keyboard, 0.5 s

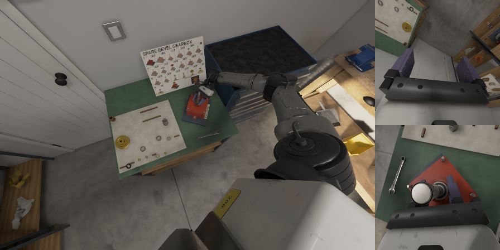R 65 682 440, -52 68 -52, -71 0 71, 40. L -510 195 -105, 0 100 0, -71 0 -71, 94. Base. Head -45 68. Camera 1628, 0 93 37, 100 0 0

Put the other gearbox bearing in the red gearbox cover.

R> z15
